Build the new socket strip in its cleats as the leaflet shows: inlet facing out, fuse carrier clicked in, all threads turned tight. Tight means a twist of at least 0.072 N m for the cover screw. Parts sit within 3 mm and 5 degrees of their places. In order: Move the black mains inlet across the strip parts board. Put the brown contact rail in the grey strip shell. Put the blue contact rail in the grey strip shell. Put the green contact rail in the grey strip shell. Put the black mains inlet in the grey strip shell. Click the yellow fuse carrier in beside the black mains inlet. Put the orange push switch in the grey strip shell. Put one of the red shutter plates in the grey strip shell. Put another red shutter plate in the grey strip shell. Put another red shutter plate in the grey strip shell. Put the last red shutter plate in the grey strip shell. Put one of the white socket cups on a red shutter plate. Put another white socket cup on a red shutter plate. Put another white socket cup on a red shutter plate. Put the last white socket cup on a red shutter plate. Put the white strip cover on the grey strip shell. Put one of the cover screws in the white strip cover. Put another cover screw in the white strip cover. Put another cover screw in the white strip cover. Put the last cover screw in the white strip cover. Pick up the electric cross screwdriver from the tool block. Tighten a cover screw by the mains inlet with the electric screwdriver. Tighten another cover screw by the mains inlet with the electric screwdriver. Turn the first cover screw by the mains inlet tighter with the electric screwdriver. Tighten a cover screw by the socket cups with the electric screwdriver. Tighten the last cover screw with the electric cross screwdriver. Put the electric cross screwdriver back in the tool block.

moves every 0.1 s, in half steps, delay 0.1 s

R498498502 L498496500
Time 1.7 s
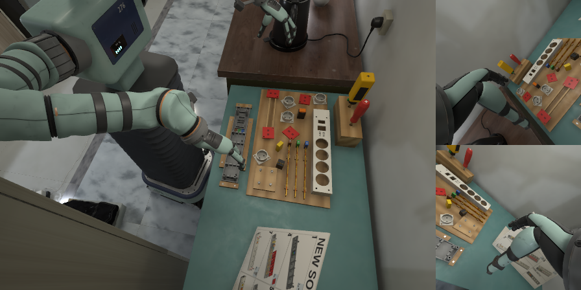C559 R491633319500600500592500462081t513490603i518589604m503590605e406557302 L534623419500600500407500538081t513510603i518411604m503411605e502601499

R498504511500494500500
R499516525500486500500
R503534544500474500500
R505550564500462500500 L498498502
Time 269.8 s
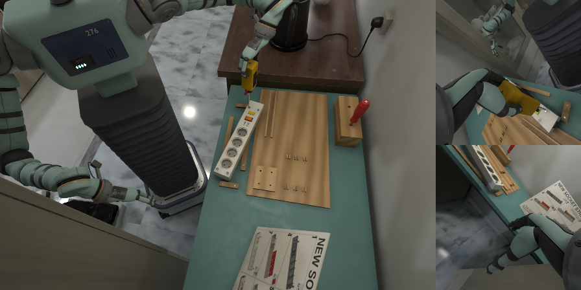C559 R419677307500600500599500489081t513490603i518589604m503590605e329647332 L514640404500600500567500574037t513486604i518436605m504437605e501616481

hold
hold
L498496501
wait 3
L496478501
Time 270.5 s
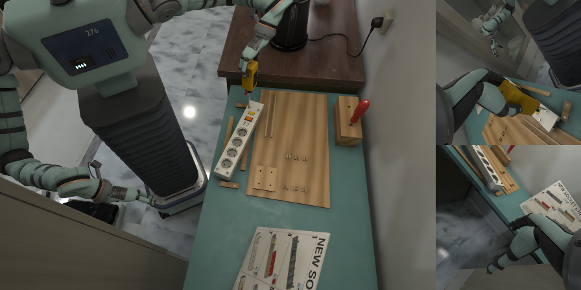C559 R419677307500600500599500489081t513490603i518589604m503590605e329647332 L514640404500600500567500574037t513486604i518436605m504437605e501616481

L496458501
L496444501t504476494
L496436501
L496444501
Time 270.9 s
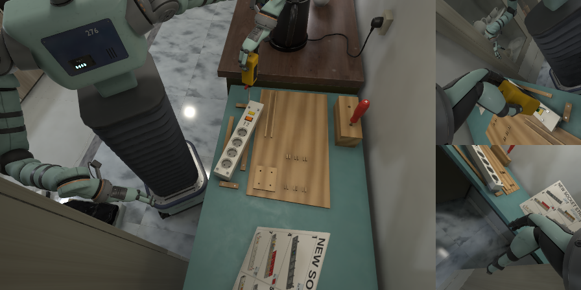C559 R419677307500600500599500489081t513490603i518589604m503590605e329647332 L514632404500600500567500574037t513486604i518436605m504438605e502611481

L496458501
L496470501
L496480501
L498486501
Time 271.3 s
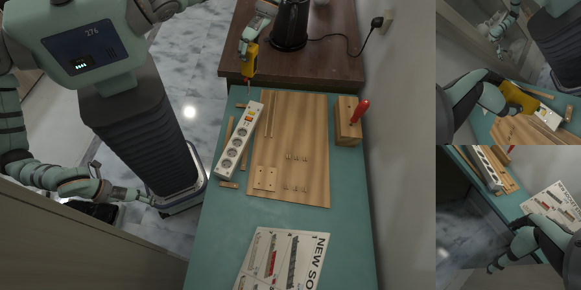C559 R419677307500600500599500489081t513490603i518589604m503590605e329647332 L514624404500600500567500574037t514486604i518436605m504438605e504605481

L499490502
hold
hold
hold
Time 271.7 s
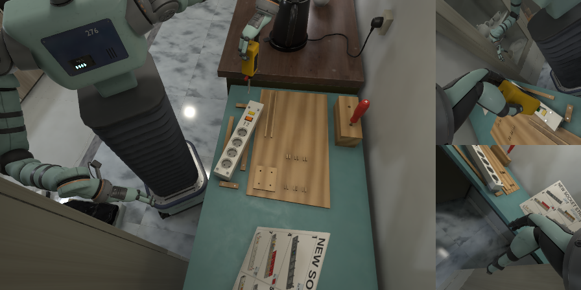C559 R419677307500600500599500489081t513490603i518589604m503590605e329647332 L514623404500600500567500574037t514486604i518436605m504438605e504604481

B501501504
B503504516
B506508533
B508512548
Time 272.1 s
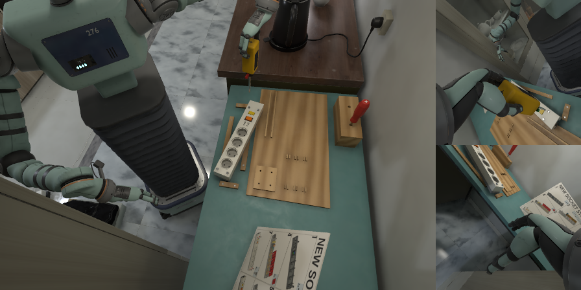C559 R424677307500600500600500493081t513490603i518589604m503590605e331647330 L515623408500600500564500577037t514486604i518436605m504438605e504604483

B510515558
L502498502t501476494i499517496 B511517564
B511517565
B510515560
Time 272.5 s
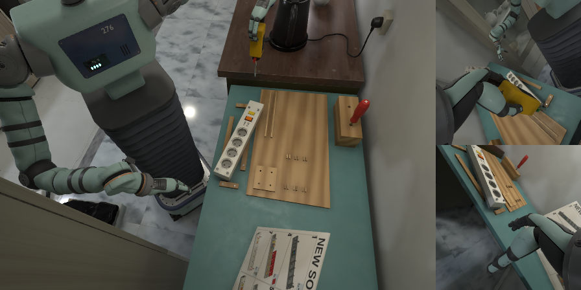C559 R451677314500600500599500511081t513490603i518589604m503590605e354647320 L523623429500600500549500587037t513486604i518436605m504438605e498604500

B508513550
B506510537
B504505521
hold
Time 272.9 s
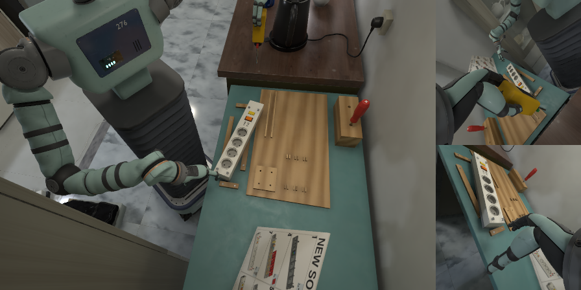C559 R470677323500600500597500525081t513490603i518589604m503590605e375647315 L525623446500600500537500593037t513486604i518436605m503438605e489604515

hold
hold
hold
hold
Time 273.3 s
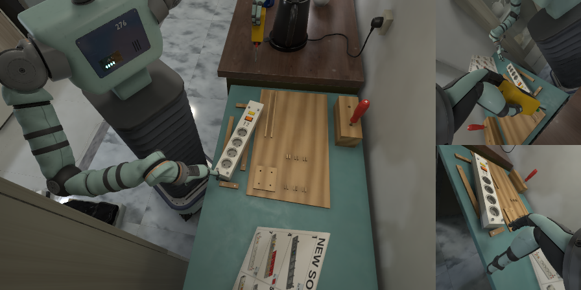C559 R470677322500600500597500525081t513490603i518589604m503590605e377647314 L524623446500600500537500593037t513486604i518436605m503438605e489604516

R505484508500504500500
R511474519500508500500t500502501i500498501m500497500
R523482540500518500500t500505501i500495501m500495500
R538496561500526500500t500504501m500495500
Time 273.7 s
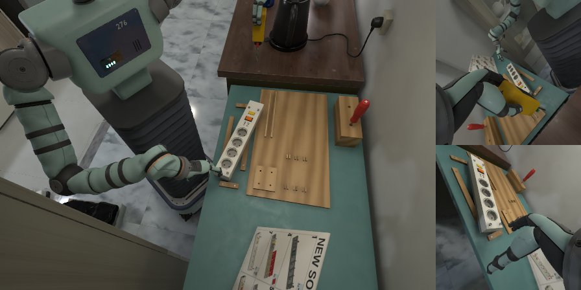C559 R473674326500600500598500520081t513491604i518588605m503588605e379647314 L525623446500600500537500593037t513486604i518436605m503438605e489604515

R549500575500530500500t500505500i500495500m500495500
R553502580500534500500t500505501i500498501m500499500
R553502580500534500500t500513501i500493501m500497500e567512556
R553502580500534500500t500503500i500498500m500499500e570492537 Lt503477495m501505499
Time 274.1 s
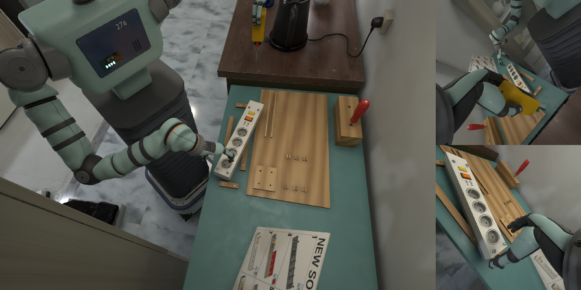C559 R484675342499600500600501496073t513498605i518583606m503583605e391651323 L525623446500600500537500593037t513486604i518436605m503438605e489604515

R551502579500534500500t500507501i500495500m500497500e574482537
R549502577500534500500t500494499i500503499m500499500e570490559
R547500573500532500500e566490566
R542502567500528498500m500501500e563480552
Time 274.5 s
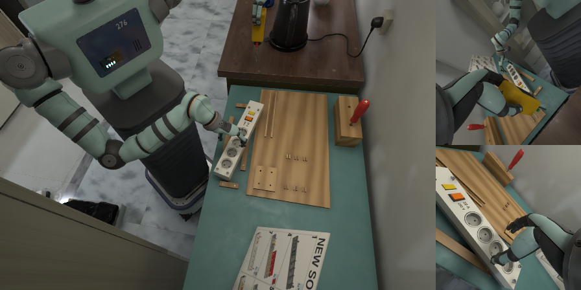C559 R496676359498600501595502470067t513501605i518579606m503581605e406649334 L525623446500600500537500593037t513486605i518436605m504437605e489604515

R531506548500522498500e548474529
R518510527500514500500e533474512
R505510512e518482501
R500508504e508488495
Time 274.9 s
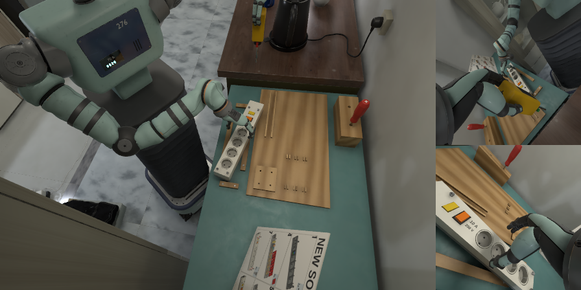C559 R503679369498600500590502457072t513497604i518581605m503582605e417644341 L525623447500600500537500593037t513486605i518436605m505437605e489604515

R498506500500500498500e507490490
R496502500e507490490
R496500500
hold
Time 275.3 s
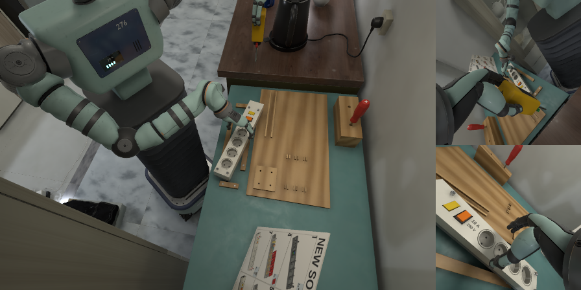C559 R503680369499600500590501457072t513497604i518581605m503582605e419642339 L525623446500600500537500593037t513486605i518436605m505437605e489604515

hold
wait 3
R496496500
R494494500
hold
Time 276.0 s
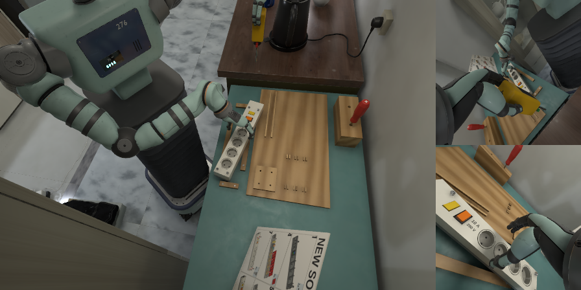C559 R503680369499600500590501457072t513497604i518581605m503582605e418642339 L525623446500600500537500593037t513486605i518436605m505437605e489604515

hold
R496510502e504490494
R496524502e509484489
R498532500e509484489
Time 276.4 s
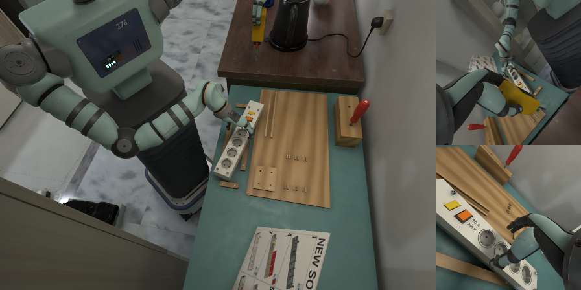C559 R503681369499600500590501457072t513497604i518581605m503582605e419641338 L525623446500600500537500593037t513486605i518436605m505437605e489604515

R498536498500502500500e511484491 Lt504478495i499516496m499505499
R496532498e510482493
R496526500e510482495
R498516500e510484497
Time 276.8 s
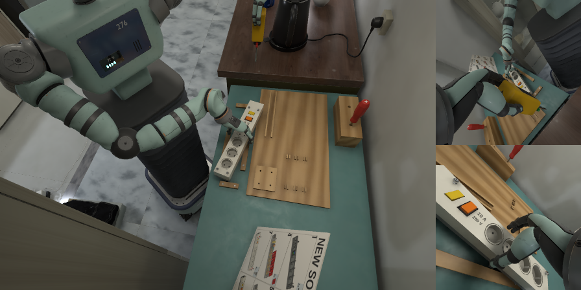C559 R503689369499600500590501456072t513497604i518581605m503582605e421637336 L525623446500600500537500593037t514486605i518436605m504438605e489604515

R498506500e508488497 Lt501477495
R496500500e504492498
R496498500
hold
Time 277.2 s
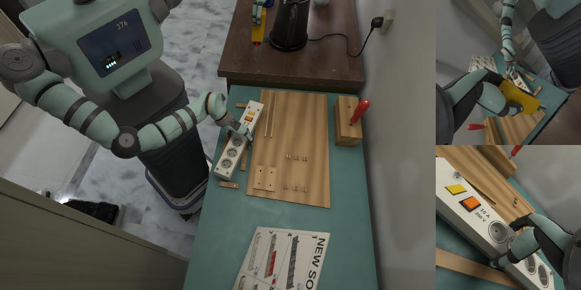C559 R503692369499600500590501456072t513497604i518581605m503582605e422635335 L525623446500600500537500593037t514486605i517436605m504438605e489604515

Rt500504500i500498500m500497500
Rt500509500i500492500m500492500
Rt500506500i500496500m500496500
Rt500508500i500495500m500497500
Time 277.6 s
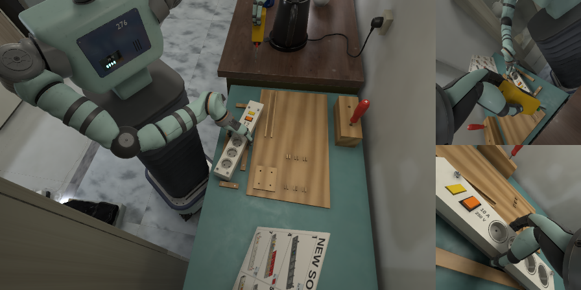C559 R503692369499600500590501456065t513501604i518578605m504578605e422635335 L525623446500600500537500593037t514486605i517436605m504438605e489604515

Rt500502500i500498500m500498500
Rt499500500i500496500m500495500
Ri500501500m500495500
Rt500508500i500496500m500498500
Rt501520499i500489500m500496500
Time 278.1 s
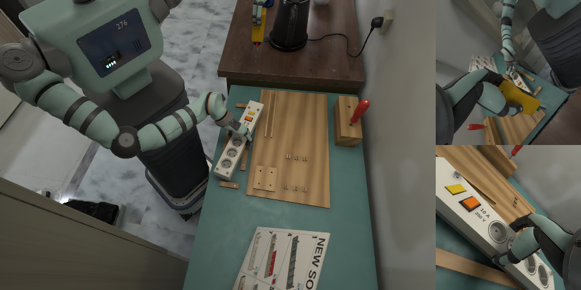C559 R503692369499600500590501456058t512504604i518575605m504574605e422635335 L525623446500600500537500593037t514486605i517436605m504438605e489604515

Rt502530496i500482499m500492499 Lt500477495
Rt502529495
Ri499481498m500490498
hold
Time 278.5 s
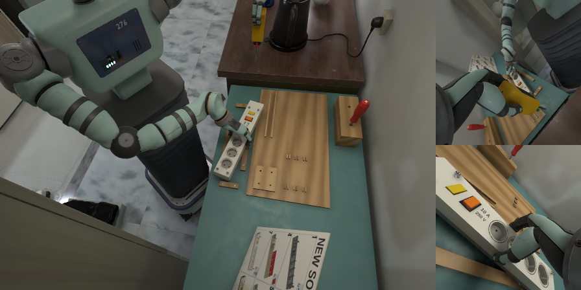C559 R503692369499600500590501456054t513507605i518574605m504574605e422635335 L525623446500600500537500593037t512486605i517436605m504437605e489604515

hold
Rm500490499
R496496500500498498500t502526496i500483499m500491499
R492496499500490498500t502525496i500484499m500492499
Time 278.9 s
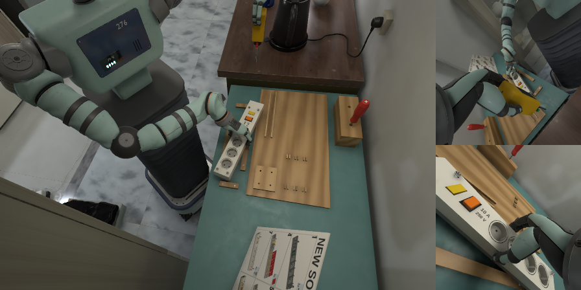C559 R503692369499600500590501456054t513507605i517573605m503574605e422635335 L525623446500600500537500593037t512486605i517436605m504437605e489604515

R488496501500480500500t502522497i500486499 Lt503478495
R486494501500476500500t500521497m500493499
R486494501500476500500t499520497i500487499
R488496501500482500500t498519498
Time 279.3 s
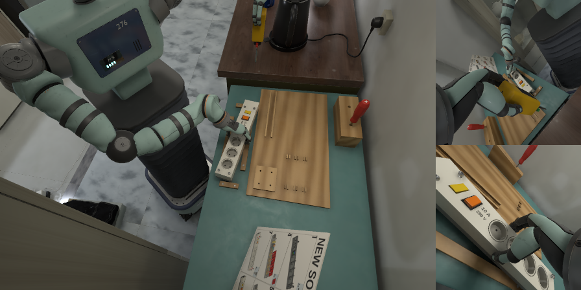C559 R501692369499600500595501470055t514507605i518574605m503574605e421634331 L525623446500600500537500593037t513486605i517436605m504437605e489604515

R492494501500488500500m501494500
R494494502500492500500t499520497m501493499
R496494502502494500500t499522497i500486499
Rt501524497i499485499m500492499 Lt503477495
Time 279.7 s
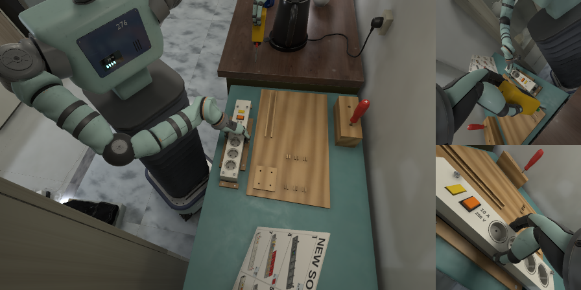C559 R500692369499600500598501478055t512507604i518574605m504574605e419633329 L525623446500600500537500593037t513486605i517436605m504437605e489604515

hold
hold
hold
R496498500
R496502500
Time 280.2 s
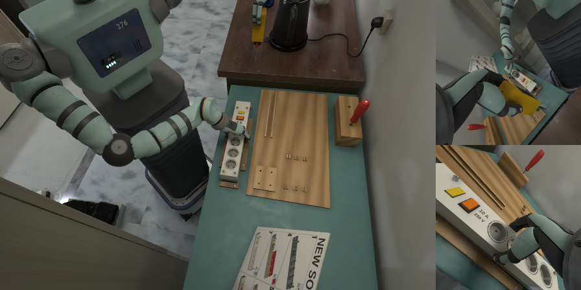C559 R500692369498600501598502479055t512507605i517574605m504574605e419633328 L525623446500600500537500593037t513486605i517436605m504437605e489604515

R496502500
R496502500
R496502500
hold
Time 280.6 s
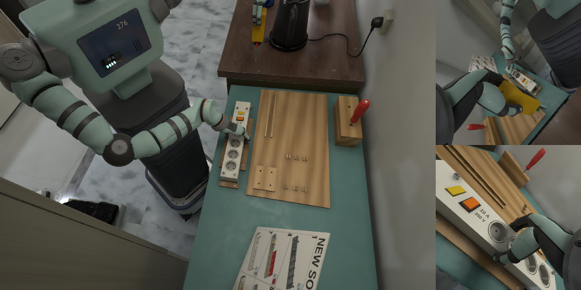C559 R500694369498600500598502479055t512507605i517574605m504574605e419634329 L525623446500600500537500593037t513486605i517436605m504437605e489604515

hold
hold
hold
hold
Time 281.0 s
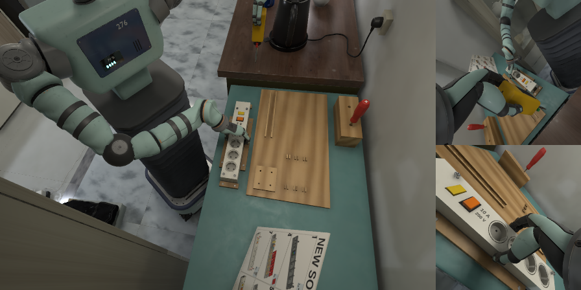C559 R500695369498600501598502479055t512507605i517574605m504574605e419634329 L525623446500600500537500593037t513486605i517436605m504437605e489604515

R496492502
hold
Rt502524496i500484499m500491499
hold
hold
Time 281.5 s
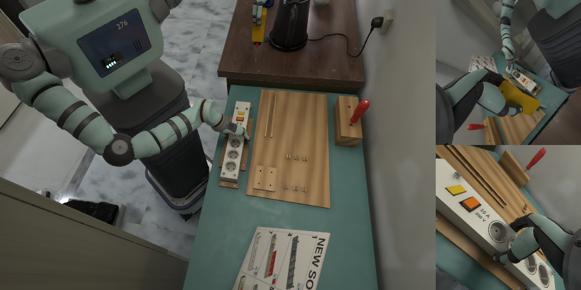C559 R500695369499600501598502479055t512507605i518574605m503574605e419634329 L525623446500600500537500593037t513486605i517436605m504437605e489604515

hold
R496496500
Rt502522497i499485499m500492499
R498496500t501520497i499486499
Rt501519498i500487500m500493499
R496496500
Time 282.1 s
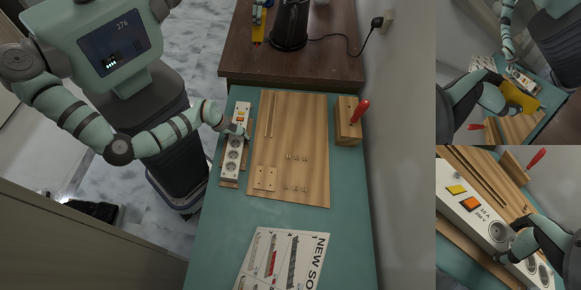C559 R500695369499600501598502479055t513507604i517574605m503574605e419634329 L525623446500600500537500593037t513486605i517436605m504437605e489604515

Rt501518498i500488500
Rt501519498
Rt502524497i499484499m500492499
Rt502525496i499483499m500491499
Rt502526496
R496498500
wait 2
L493484490500502500500
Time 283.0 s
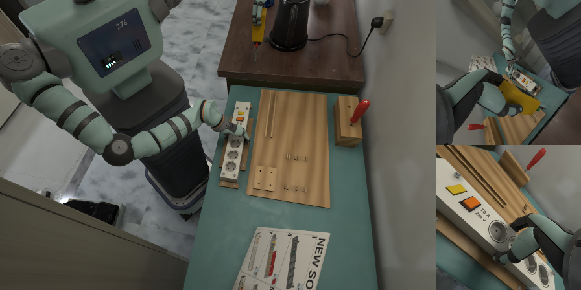C559 R499695369499600501598501479055t513507605i517574605m503574605e419634329 L525623446500600500537500593037t513486605i517436605m504437605e489604515

L490478475500506500500t501477495
L483496449500512500500
R498498500500500500500 L477518426500516500500
L473526416500520498500
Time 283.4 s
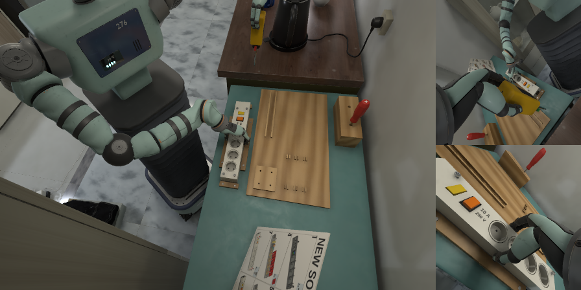C559 R499695369499600500598501479055t513507605i517574605m503574605e419634329 L523623438499600500543500591037t512486605i517436605m504437605e493602513

L474528412498520498500
L472528408498520500500
L472528410498520500500
L473528416498520500500e556472441
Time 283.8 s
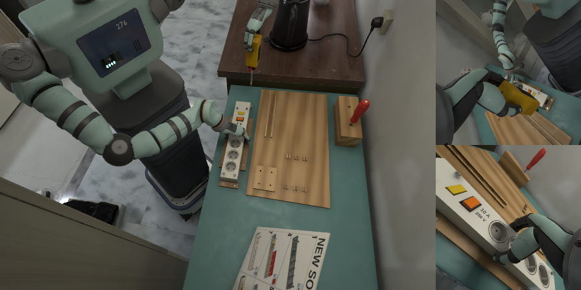C559 R500695369499600500598501479055t513507605i517574605m503574605e419634329 L517630419500600501556500583037t512486605i517436605m504437605e505597504

Re502502504 L477526424498518500500e552498439
L482522443498512498500
L486518463498508498500t504477495i500516497
L491514481
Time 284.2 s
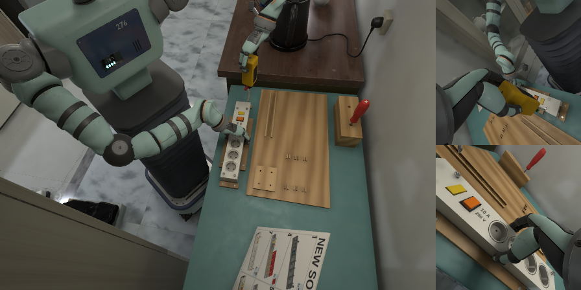C559 R500695369499600500598501479055t513507605i517574605m503574605e419634329 L513637404500600501565499576037t512486605i517436605m504437605e516595491

L494508494498502500500
Rt502525496i500484499 L496504500
L498500500
hold
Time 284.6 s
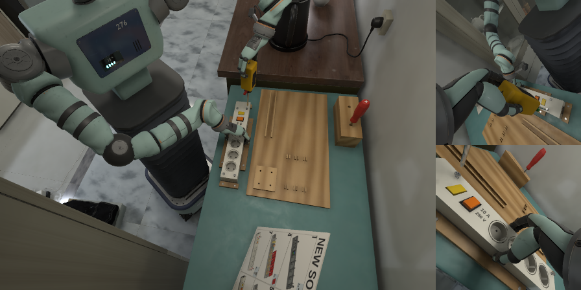C559 R500695369499600500598501479055t513507605i518574605m503574605e419634329 L513640403500600500566500575037t513486605i518436606m504437605e517599489

L496496500t502478495
hold
hold
L494502500
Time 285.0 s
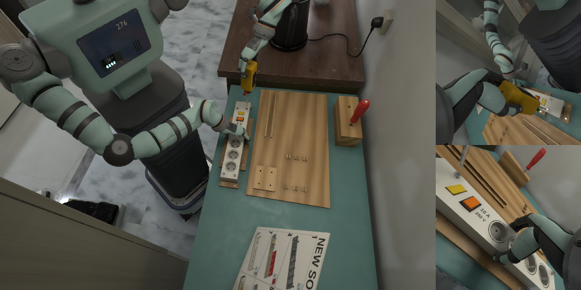C559 R500695369499600500598501479055t513507605i518574605m503574605e419634329 L513640403500600500566500575037t513486605i518436606m504437605e517599489

L492510499
L494512500
L496508500
L496506500
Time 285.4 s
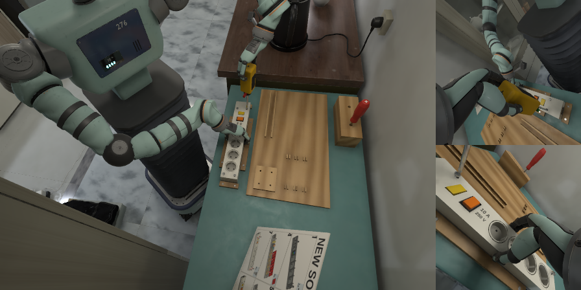C559 R500695369499600500598501479055t513507605i518574605m503574605e419634329 L512643402500600500566500575037t513486605i518436606m504437605e517601489

L496506502
L498504502
Rt502523497m500492499
Rt502522497i499485499 L498504502
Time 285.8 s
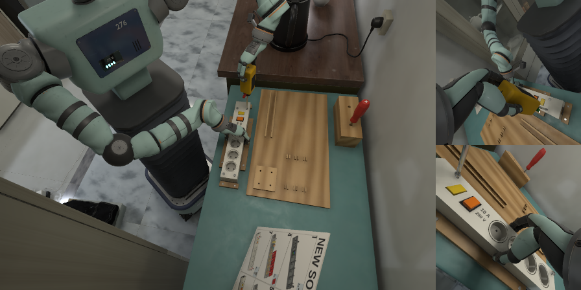C559 R499695369499600500598501479055t513507605i518574605m503574605e419634329 L512644402500600500566500575037t513486605i518436606m504437605e517602489

Rt502521497i499486499
Rm501493499 L496504502
L496504504t503477494
Rt502520497
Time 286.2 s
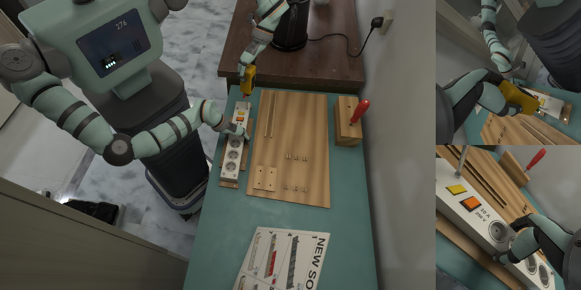C559 R500695369499600500598501479055t513507604i517574605m504574605e419634329 L512644403500600500566500575037t513486605i518436606m504437605e517602489

Rt502520498
L498504502t503476494i499518496m500506499
L496504504
L496504504
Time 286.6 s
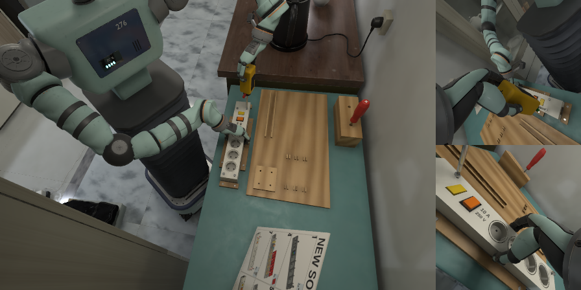C559 R500695369499600500598501479055t513507604i517574605m504574605e419634329 L512644403500600500566500575037t513486604i518435605m504437605e516602490

Rt502524497i500485499m500492500
Rt502525496i500483499m500491499 L496506502
Rt502526496 L496506504
hold
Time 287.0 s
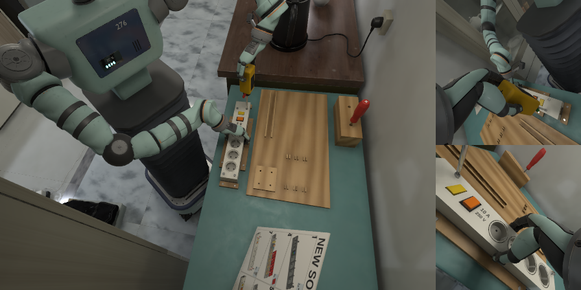C559 R500695369499600500598501479055t513507605i518574605m504574605e419634329 L512644403500600500566500575037t514486604i518435605m504437605e516602490

hold
hold
L498506500
hold
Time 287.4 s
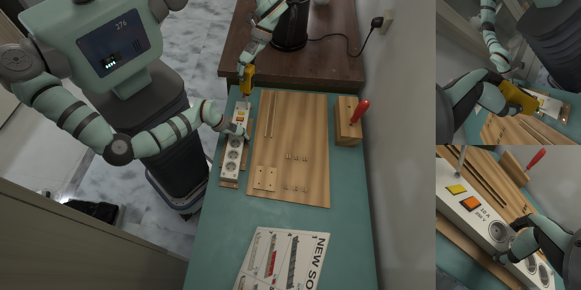C559 R500695369499600500598501479055t513507605i518574605m504574605e419634329 L512644403500600500566500575037t514486604i518435605m504437605e516601490

L498506502
hold
Lt501476495
hold
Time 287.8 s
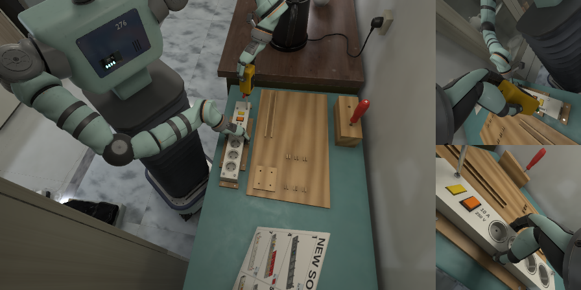C559 R499695369499600500598501479055t513507605i518574605m504574605e419634329 L512644403500600500566500575037t514486604i518435605m504437605e516602490

hold
hold
Lt503477495i500516496
hold
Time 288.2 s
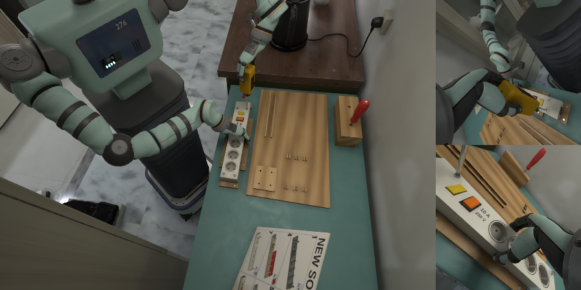C559 R500695369499600500598501479055t513507605i518574605m504574605e419634329 L512644403500600500566500575037t512486605i518436605m503437605e516602490

hold
hold
hold
hold
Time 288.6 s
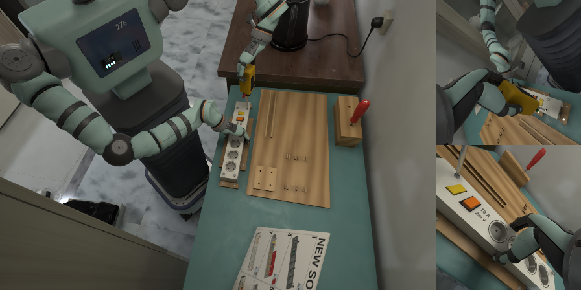C559 R500695369499600500598501479055t513507605i518574605m504574605e419634329 L512645403500600500566500575037t513486605i518436605m504438605e516602490

hold
hold
hold
hold
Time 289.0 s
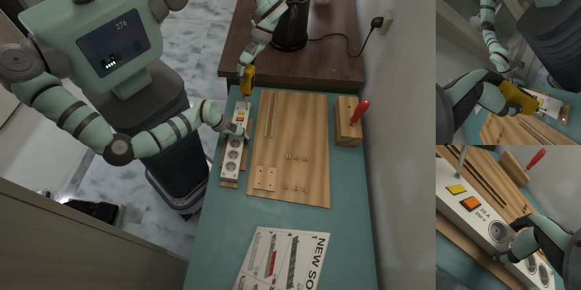C559 R500695369499600500598501479055t513507605i518574605m504574605e419634329 L512645403500600500566500575037t513486605i518436605m504438605e516602490

hold
hold
Lt502476494i500517496
hold
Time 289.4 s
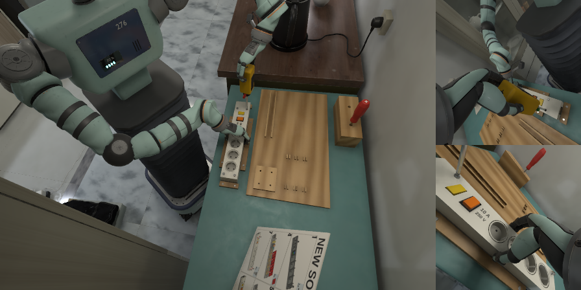C559 R500695369499600500598501479055t513507605i518574605m504574605e419634329 L512645403500600500566500575037t517487605i518435605m503439605e516602490

Lt496474493i500518496m500504499
Lt492473493i500519496
Lt489473493
L496502502500502500500t487474493
